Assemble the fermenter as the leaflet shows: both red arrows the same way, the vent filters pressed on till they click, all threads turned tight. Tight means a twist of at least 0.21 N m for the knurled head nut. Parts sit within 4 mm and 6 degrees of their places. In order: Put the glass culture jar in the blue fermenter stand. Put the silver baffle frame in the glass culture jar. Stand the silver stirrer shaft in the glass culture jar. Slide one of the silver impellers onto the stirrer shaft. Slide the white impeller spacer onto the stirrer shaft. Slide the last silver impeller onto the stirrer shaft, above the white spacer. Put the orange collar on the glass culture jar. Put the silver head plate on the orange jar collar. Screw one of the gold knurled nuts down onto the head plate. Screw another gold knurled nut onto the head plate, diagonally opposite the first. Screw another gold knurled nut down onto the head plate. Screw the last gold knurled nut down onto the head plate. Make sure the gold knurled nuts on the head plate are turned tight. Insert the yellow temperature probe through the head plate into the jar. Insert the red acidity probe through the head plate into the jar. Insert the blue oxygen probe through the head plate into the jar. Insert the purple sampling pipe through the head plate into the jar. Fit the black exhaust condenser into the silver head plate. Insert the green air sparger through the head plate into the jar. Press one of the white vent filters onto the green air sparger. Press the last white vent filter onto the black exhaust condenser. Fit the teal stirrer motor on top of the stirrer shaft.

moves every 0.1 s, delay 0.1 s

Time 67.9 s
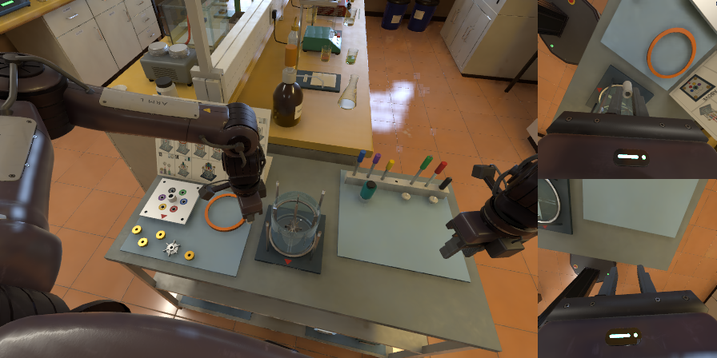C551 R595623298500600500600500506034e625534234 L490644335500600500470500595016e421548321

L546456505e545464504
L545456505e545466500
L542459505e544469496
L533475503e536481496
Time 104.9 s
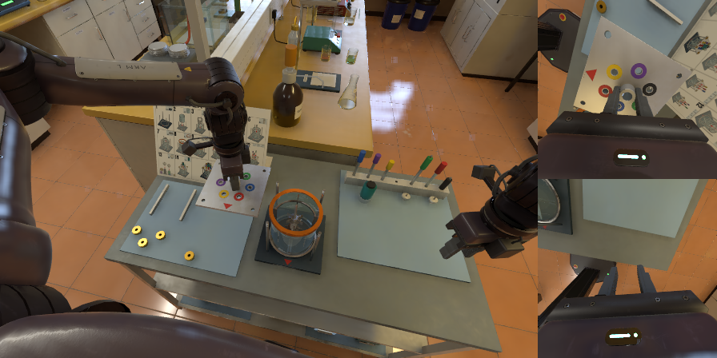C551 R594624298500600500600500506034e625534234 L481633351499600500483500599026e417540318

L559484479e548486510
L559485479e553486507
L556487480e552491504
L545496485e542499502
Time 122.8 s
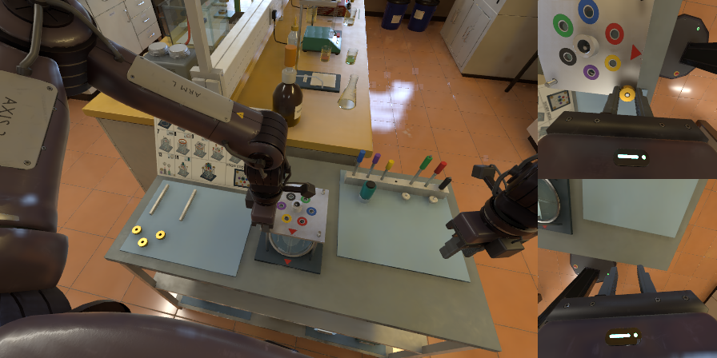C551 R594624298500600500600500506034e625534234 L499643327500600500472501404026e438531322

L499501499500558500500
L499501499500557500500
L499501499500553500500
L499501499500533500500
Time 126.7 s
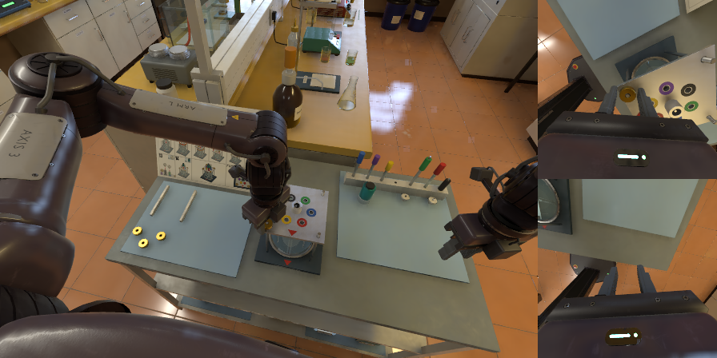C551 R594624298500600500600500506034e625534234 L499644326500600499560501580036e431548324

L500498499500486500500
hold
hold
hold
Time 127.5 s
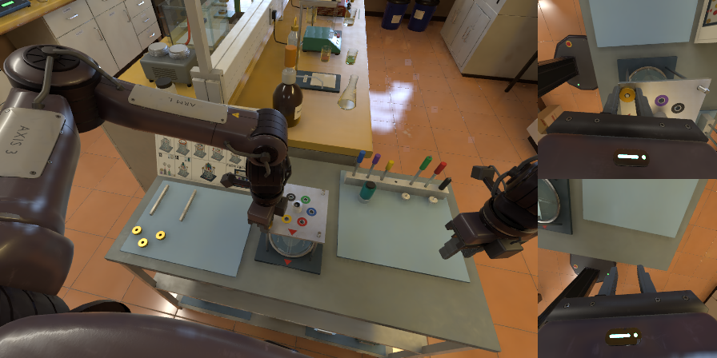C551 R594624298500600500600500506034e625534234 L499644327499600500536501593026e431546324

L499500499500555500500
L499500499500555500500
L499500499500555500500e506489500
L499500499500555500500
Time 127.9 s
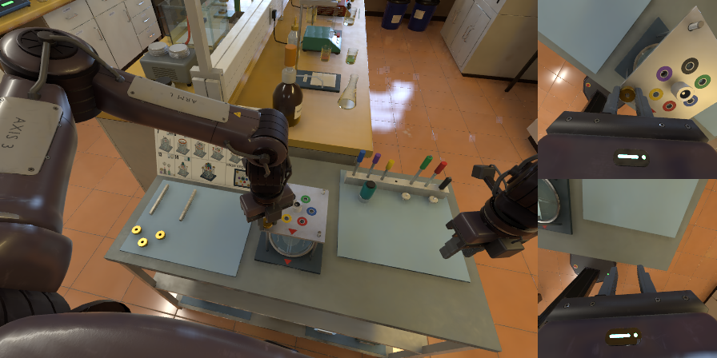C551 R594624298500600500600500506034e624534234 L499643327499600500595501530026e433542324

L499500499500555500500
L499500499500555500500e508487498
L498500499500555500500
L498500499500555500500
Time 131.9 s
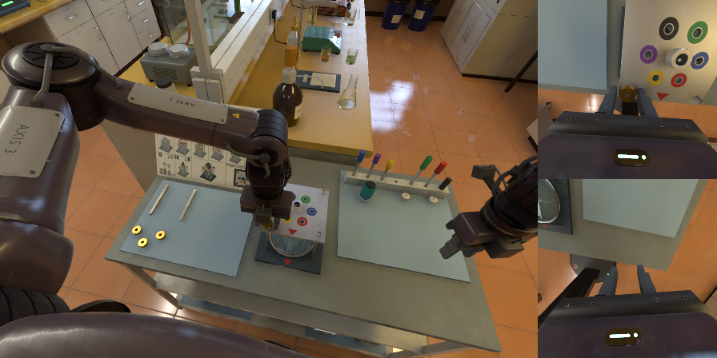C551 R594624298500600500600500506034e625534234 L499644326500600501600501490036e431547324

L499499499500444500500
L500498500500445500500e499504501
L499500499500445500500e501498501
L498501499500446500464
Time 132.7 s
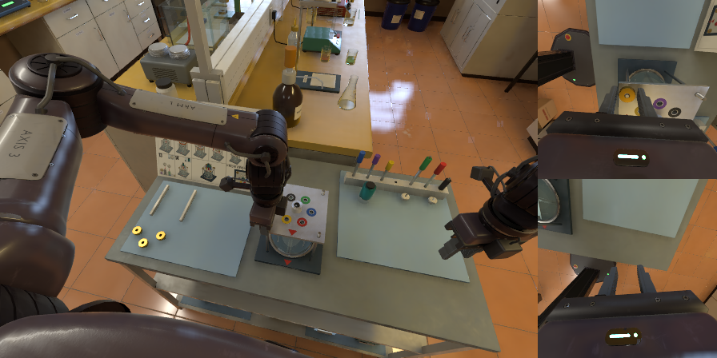C551 R594625298500600500600500506034e625534234 L499644327499600500526501596028e430549324

hold
L499499499500501500500
L499499499500519500500e504493500
L499499499500542500500
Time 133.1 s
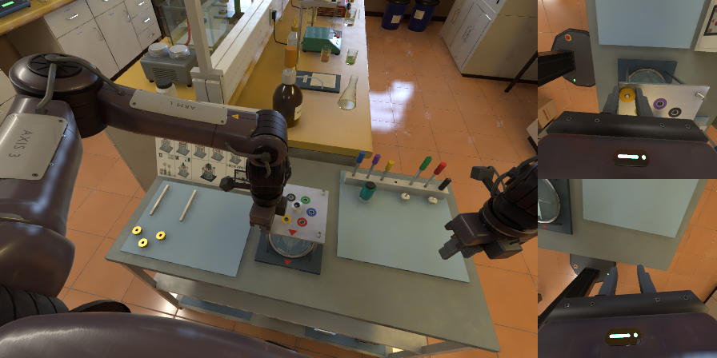C551 R594624298500600500600500506034e625534234 L499644327499600500531501595027e431549324

L499499499500552500500
L499499499500554500500e505488500
L499499499500555500500
L499499499500555500500
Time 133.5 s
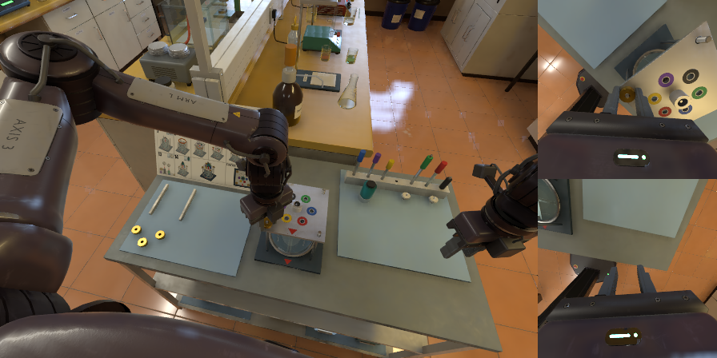C551 R594623298500600500600500506034e625534234 L499643327499600500589501545027e432543324

L499499499500555500500
L499499499500555500500e508487499
L499499499500555500500
L498499499500555500500
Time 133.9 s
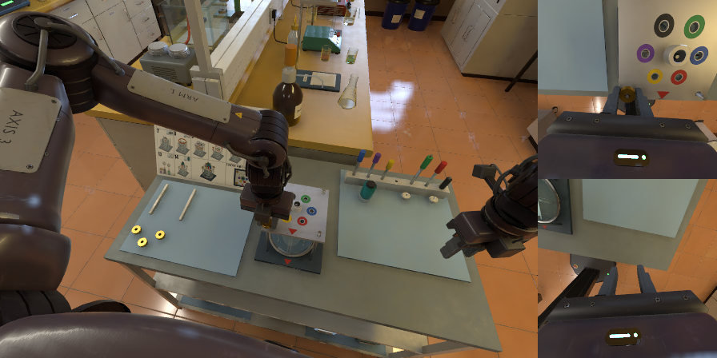C551 R594623298500600500600500506034e625534234 L499643327499600500596501472027e434538323

L498499499500555500500
L498499499500555500500e508486498
L498499499500555500500
L498499499500555500500e506493499
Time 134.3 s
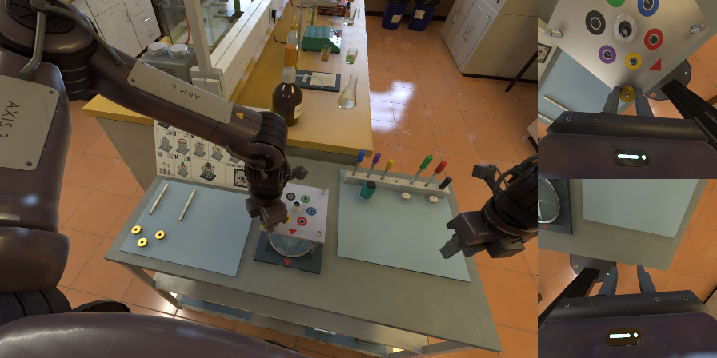C551 R594623298500600500600500506034e624534234 L499643327500600501543501410027e437533323

L498499499500555500500e503499500
L498499499500555500500e502500500
L498499499500555500500e501501500
L498499499500555500500
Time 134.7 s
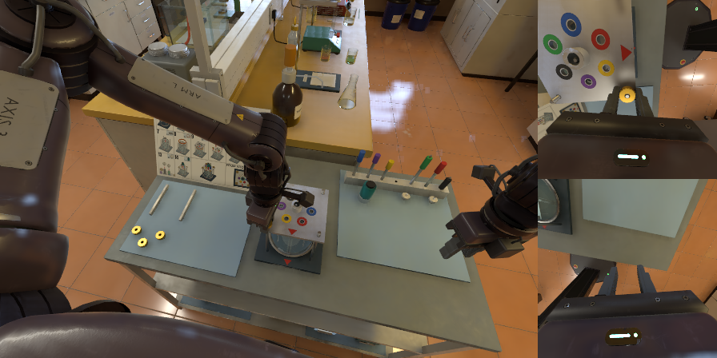C551 R594624298500600500600500506034e624534234 L499644326500600500461500408027e438531322

L498499499500555500500
L498499500500553500500
L498499500500536500500
L499499500501514500500
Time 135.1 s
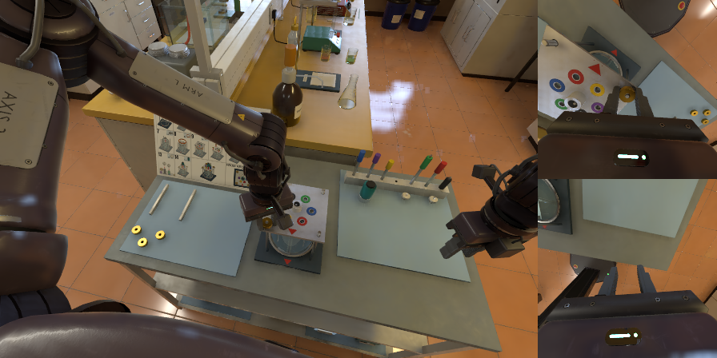C551 R594623298500600500600500506034e624534234 L499644327501600500403500474027e440527321

hold
hold
L499499500500500500510
L499499500500500500509
hold
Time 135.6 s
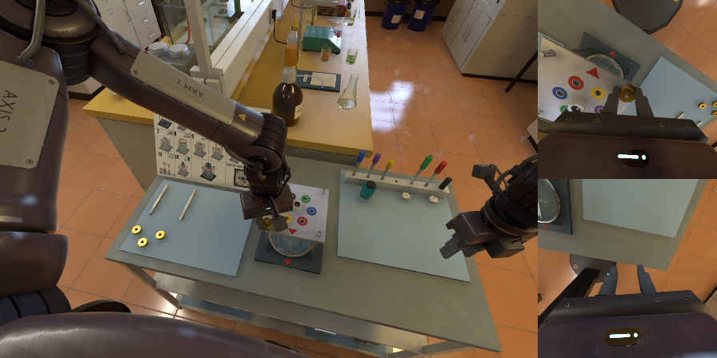C551 R594623298500600500600500506034e624534234 L499644326500600500402500480027e440527321

hold
L498499499500498500500
L498500498500481500500
L499500498500460500500
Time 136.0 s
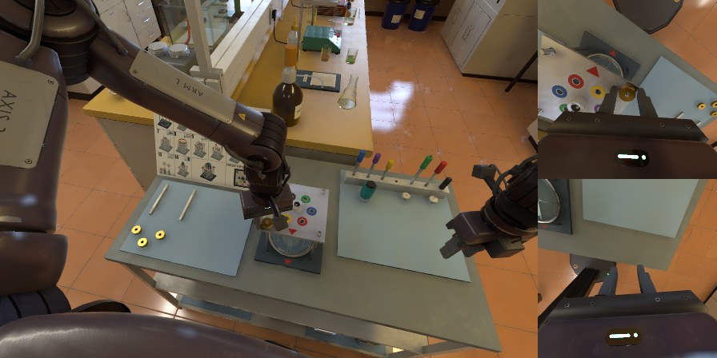C551 R594623298500600500600500506034e624534234 L499643327500600500402500478036e440527321

L499500499500449500500
L499499500501447500500
L499499500500447500500
L499500499500447500500e495512503
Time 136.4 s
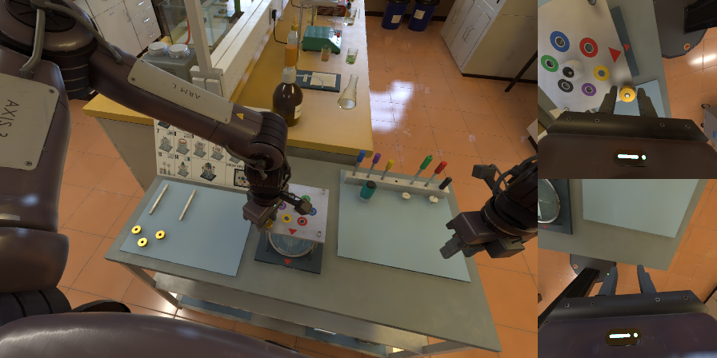C551 R594623298500600500600500506034e625534234 L499643327500600501448500415036e437532322

L499500499500446500500
L499499499501446500500
L499500499501447500500e497511502
L499500499500447500500
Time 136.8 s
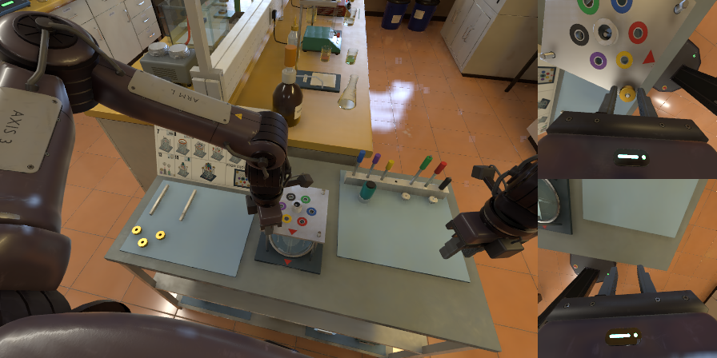C551 R594624298500600500600500506034e624534234 L499644326500600501528501404036e434538323

L499499499500447500500
L499500499500447500500e497510501
L499500499500447500500
L499499499501447500500
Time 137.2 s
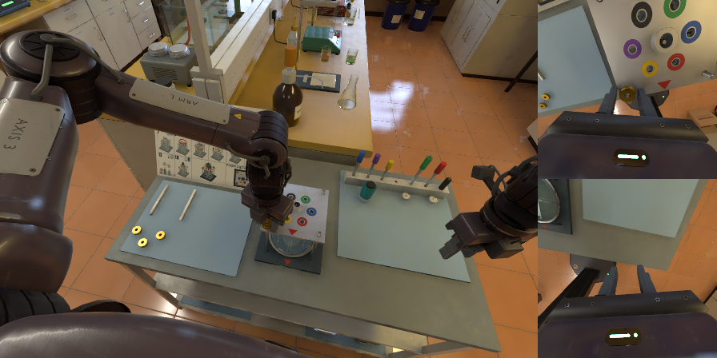C551 R594624298500600500600500506034e625534234 L499644327499600500589501455036e433543324

L499499499501447500500
L499499499500446500500e499508500
L499500500500446500500
L499499499500447500500e501499501
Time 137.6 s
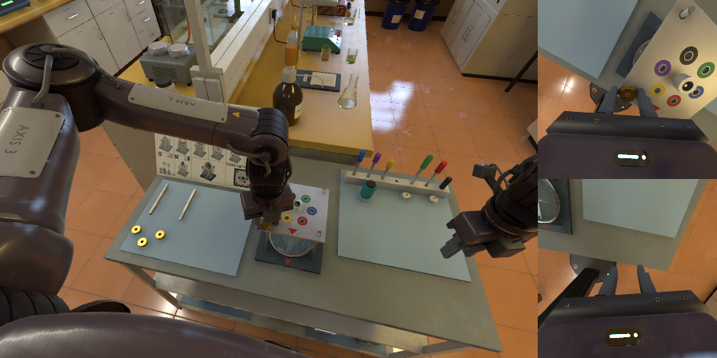C551 R594623298500600500600500506034e625533234 L499643327499600500594501535036e431546324

L499499499500447500500
L499501499500448500464e501505500
L498501499500465500500
L498498499500487500500
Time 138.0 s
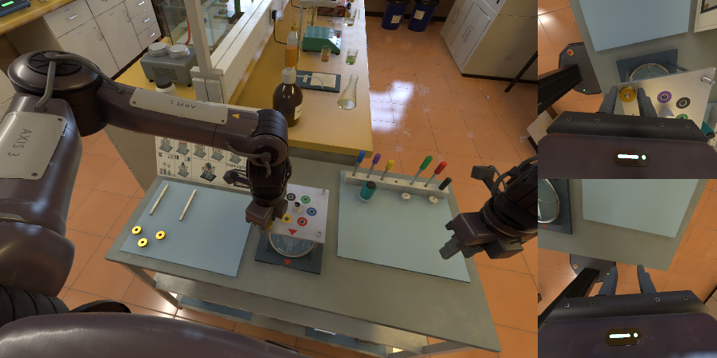C551 R594623298500600500600500506034e625533234 L499643327500600499543501590036e431547324

hold
L499500499500500500500
hold
L499500499500502500500
L499500499500519500500
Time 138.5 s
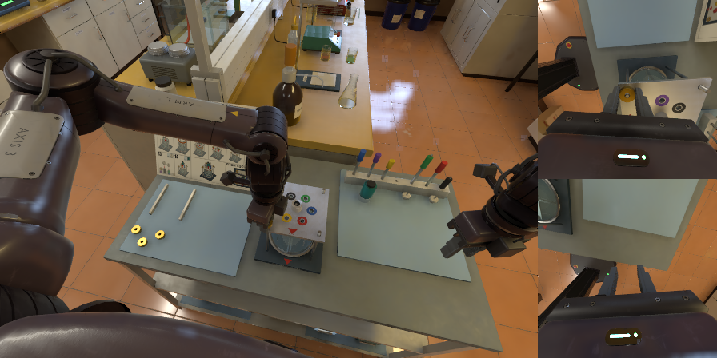C551 R594623298500600500600500506034e624534234 L499643327499600499538501593027e430548324

L499500499500541500500
L499500499500552500500e504490501
L499500499500555500500
L499500499500555500500
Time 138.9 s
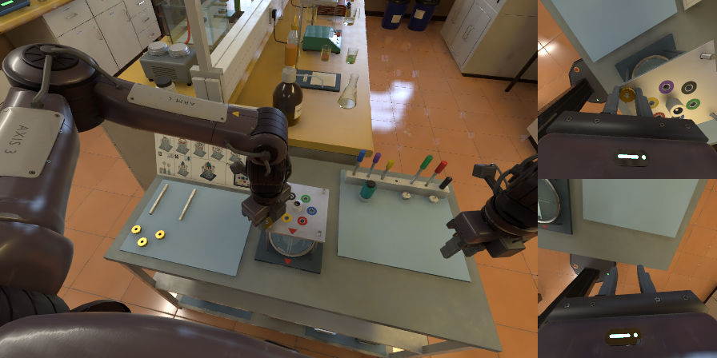C551 R594624298500600500600500506034e625534234 L499644327499600500579501561027e431546324

L499500499500555500500e506490500
L499500499500555500500
L499500499500555500500e506488499
L498500499500555500500
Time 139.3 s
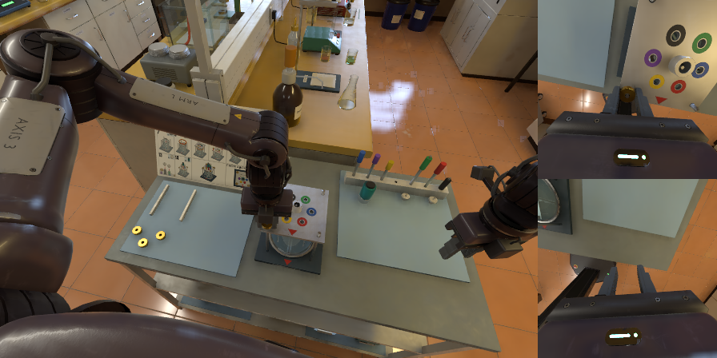C551 R594624298500600500600500506034e625534234 L499644327499600500600501492027e433542324

L498500499500555500500
L498500499500555500500e507488499
L498500499500555500500
L498500499500555500500
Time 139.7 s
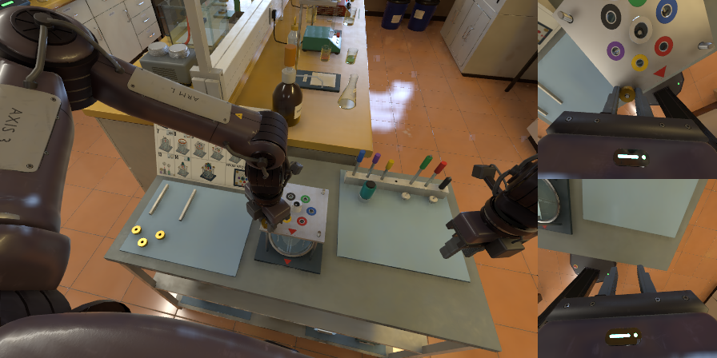C551 R594624298500600500600500506034e624534234 L499644327500600501551501414027e435536323

L498500499500555500500
L498500499500555500500e505495499
L498500499500555500500
L498500499500555500500e503499500
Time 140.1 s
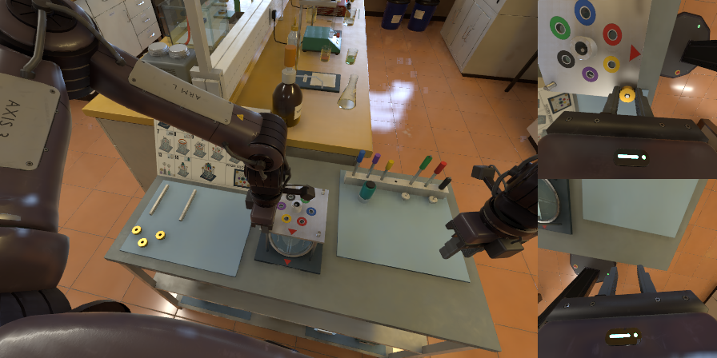C551 R594624298500600500600500506034e624534234 L499644327500600501480501402027e437532323

L498500500500555500500e500503501
L498500500500555500500
L498500500500553500500
L498500500500536500500
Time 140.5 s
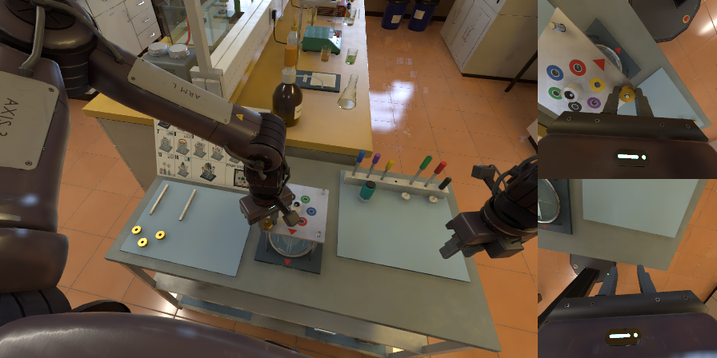C551 R594624298500600500600500506034e624534234 L499644327501600500413501451027e438531322

L499500500501514500500
hold
hold
L499500500500500500511
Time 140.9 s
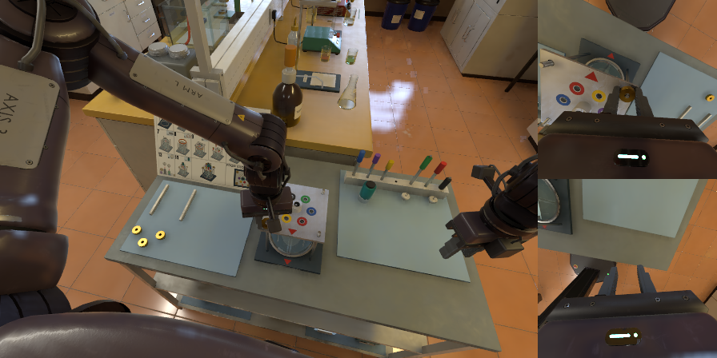C551 R594624298500600500600500506034e624534234 L499644327500600500400500492027e439529322

hold
hold
hold
hold
hold
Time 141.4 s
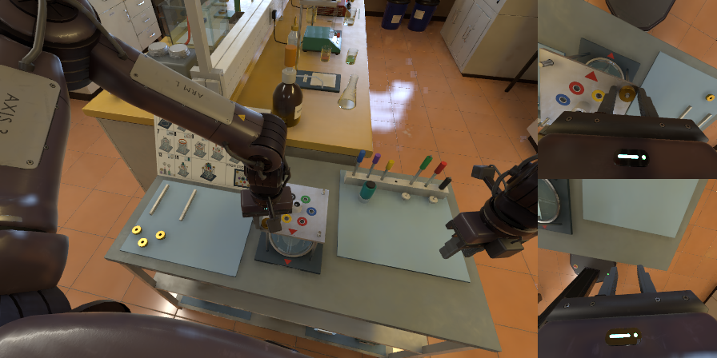C551 R594624298500600500600500506034e624534234 L499644327500600500400500492038e439529322

hold
hold
L499489499
L499478499
L498470499
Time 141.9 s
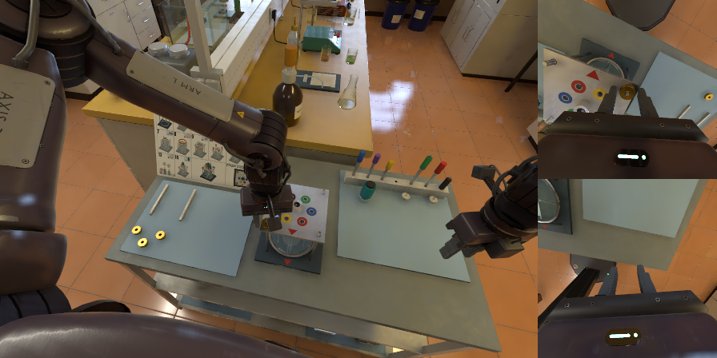C551 R594624298500600500600500506034e624534234 L499641327500600500400500492038e439528321

L496467499500498500500
L486478501500487500500
L473493503500475500503
L466507505500469500500
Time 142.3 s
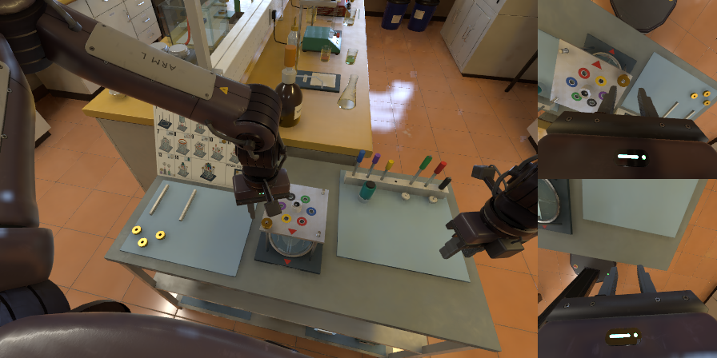C551 R594624298500600500600500506034e624534234 L496630327500600500401501483038e432522318

L463515505500467500500
L463518504499466500500e465528497
L463518504500466500500e462534494
L463519505500466500500e466534491
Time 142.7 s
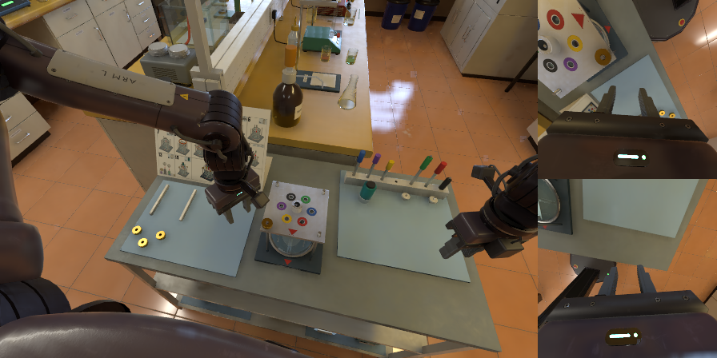C551 R594624298500600500600500506034e625534234 L479637330501600500426500432041e417530316

L464518504500466500500e470528488
L463518504500465501500
L463518505501466501503
L464518505501466500500
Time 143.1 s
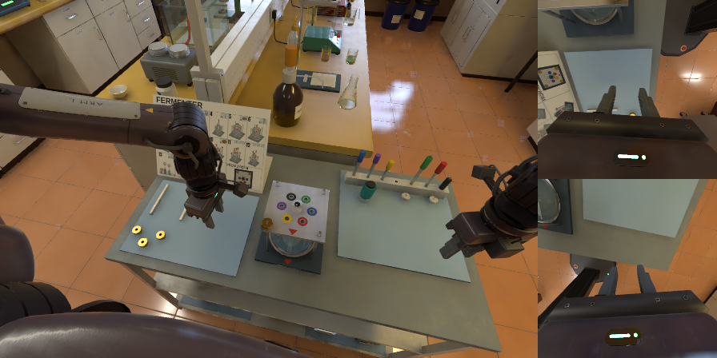C551 R595624298500600500600500506034e625534234 L463645332500600500471500404041e403542311

L464518504500466500500e476519481
L464517504500466500500
L464518504500466500500
L465518505500466500500
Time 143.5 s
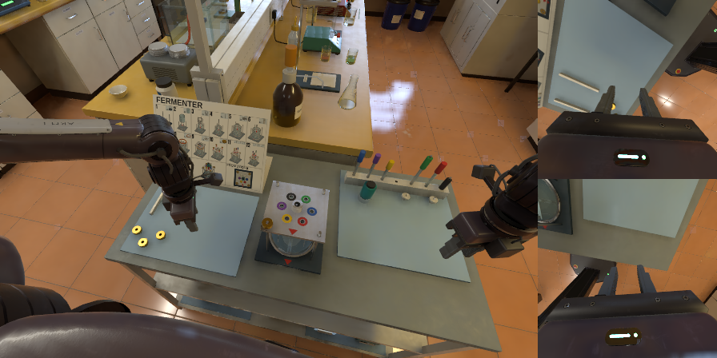C551 R595624298500600500600500506034e625534234 L449652335500600500518500402044e392549302

L464517505500466500500
L464517504501466500500
L464518504501466501503
L464517504500466500500
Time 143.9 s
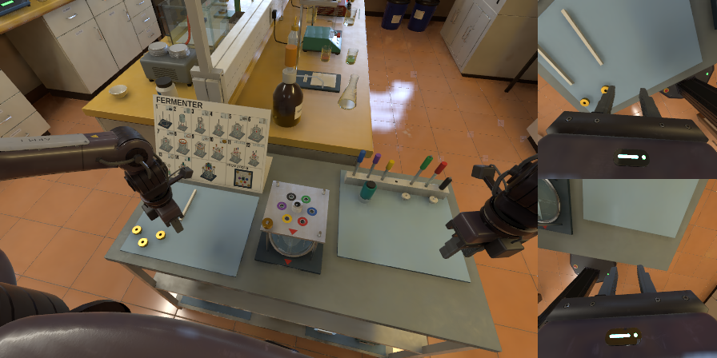C551 R595624298500600500600500506034e625534234 L431662337500600500570500429044e386553294

L466517505500467500500
L470517504500471500500
L475517503501476500500
L484517501501485500500
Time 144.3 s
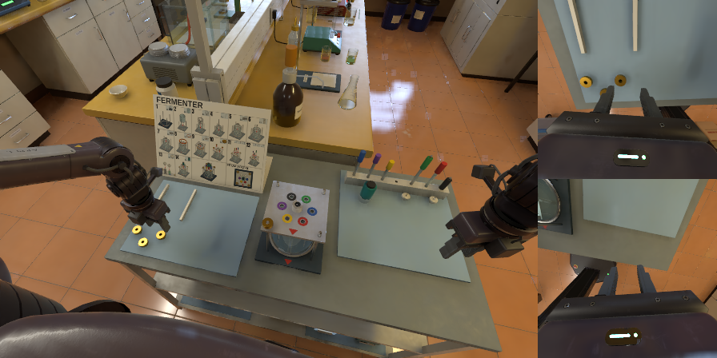C551 R595624299500600500600500506034e625534234 L417670340500600500595500469047e384555291

L494516499500494500500
L499509499
L501502500
L501499499
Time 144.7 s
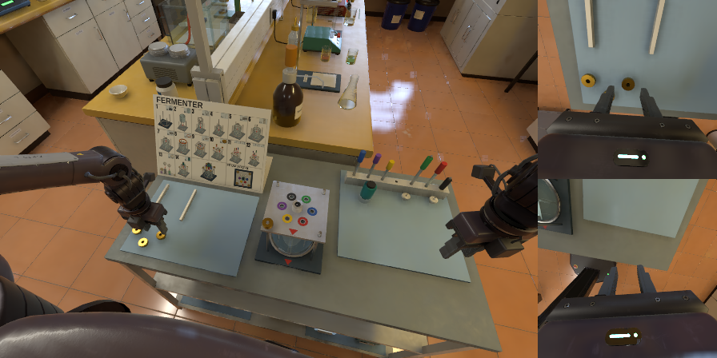C551 R595624298500600500600500506034e625534234 L414676340500600500598500479047e384557292

hold
hold
hold
L501499499
L502499499
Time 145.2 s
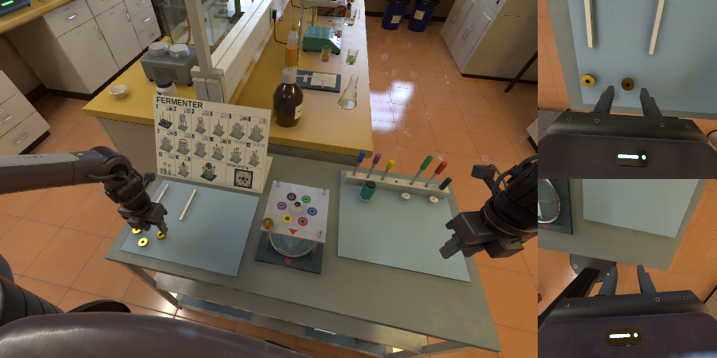C551 R595624298500600500600500506034e625534234 L414676340500600500598500478047e384557292

hold
hold
hold
L500506498
L500513498501499500500
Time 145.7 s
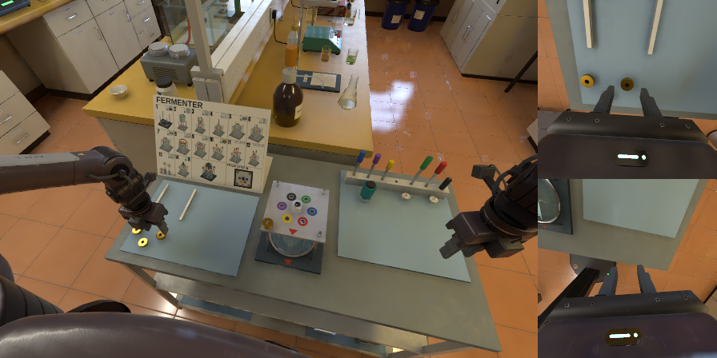C551 R595624299500600500600500506034e625534234 L414676340500600500598500478047e385557292

L500516499
L500516499
L500513499
L500510498
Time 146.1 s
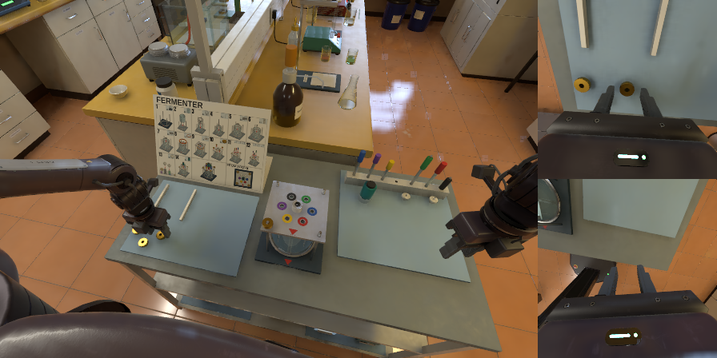C551 R595624299500600500600500506034e625534234 L414682340500600500598500479047e387559295

L500505499
L500501499
hold
L501499499500500501460
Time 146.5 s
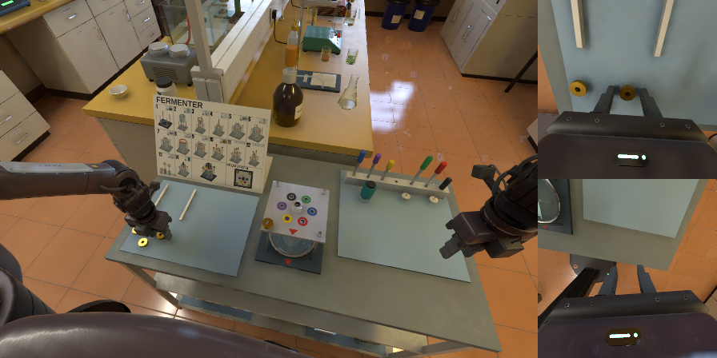C551 R595624298500600500600500506034e625534234 L414686340500600500598500479047e388560296

L500499499500500501460
L500499499500500500460
hold
L500499499500500500460
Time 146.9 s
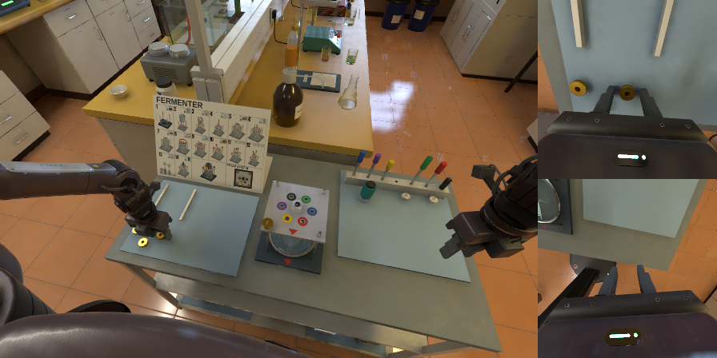C551 R595624298500600500600500506034e625534234 L414686340500600500598501479041e388560296

hold
L501499499
hold
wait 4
L500489499
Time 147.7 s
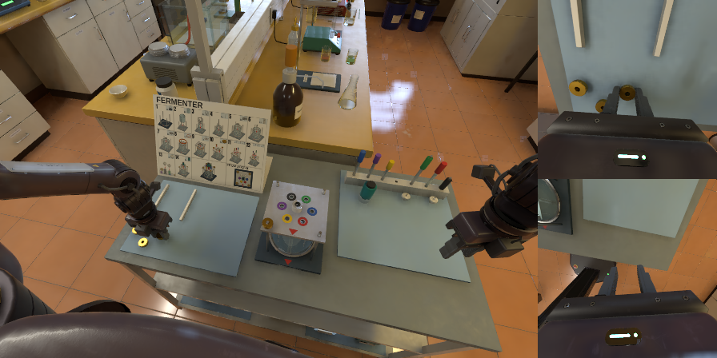C551 R595624298500600500600500506034e625534234 L414686340500600500598500479027e388560296

L501477499
L506467500500496500500
L514461500500490500500
L528466502500480500500
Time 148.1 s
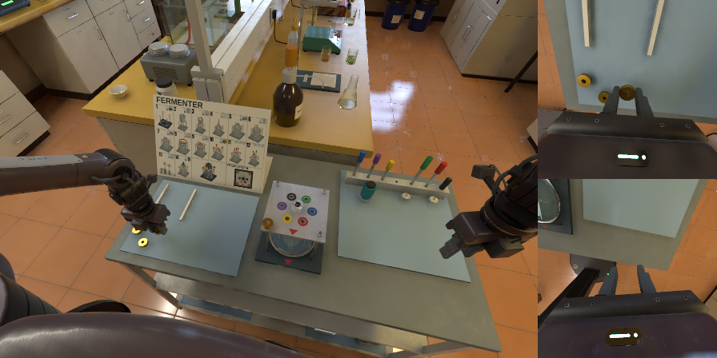C551 R595624298501600500600499506034e625534234 L416675340500600501599500484027e385558293

L542475503500471500500
L549480504499467500500
L549481505499466500500
L549481504500465500500
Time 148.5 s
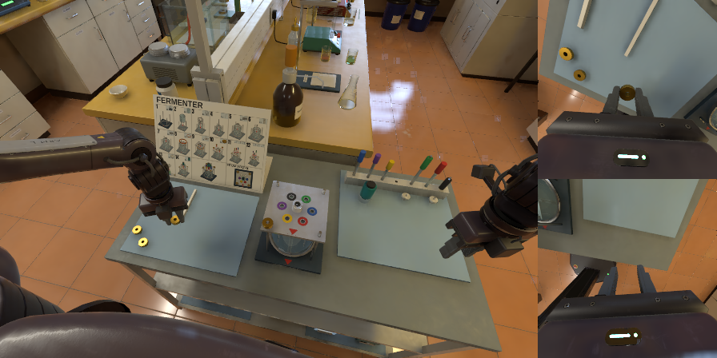C551 R595624299500600500600500506034e625534234 L434664342500600500596500528027e387556296

L548480503500465500500
L548480503500465500500e527498527
L548481503500465500500e530497527
L548480504500466500500
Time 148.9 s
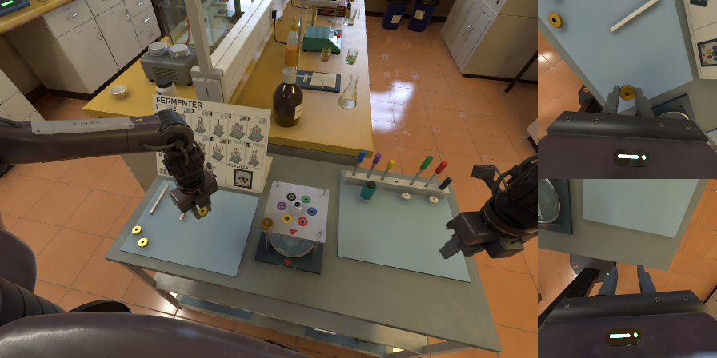C551 R595624298500600500600500506034e625534234 L453656344500600500573500568027e397556307

L548481504500466500500
L548481504500466500500e538490524
Re499501503 L548481503500465499500e542480522
L547479504500465500500e543477519
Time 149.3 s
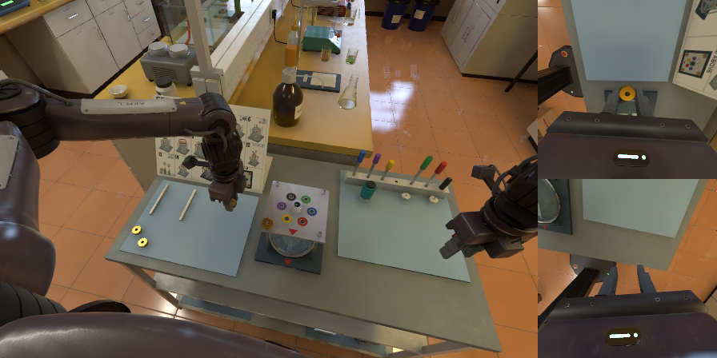C551 R594624298500600500600500506034e625534234 L477647346500600500523500597027e412554317

L547480504500466500500e548477516
L547480504500466500500e548478512
L547480504500465499500e548480508
L547481504501465499500e546484504
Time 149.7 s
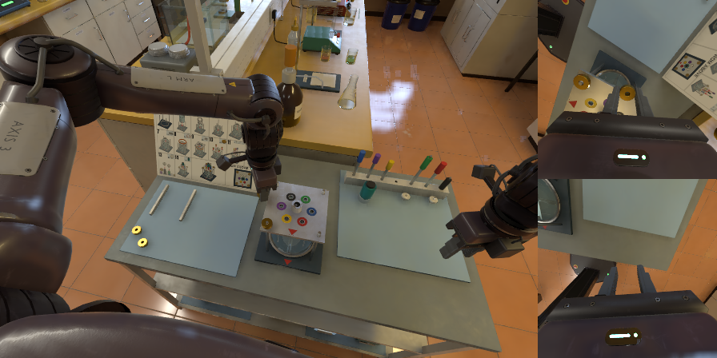C551 R594624298500600500600500506034e624534234 L498638348499600499470500596027e431544324

L547480504501466500500e549486501
L546480503500466500500e550489498
L547480504500466499500e549492495
L546481504500466499500e549496492
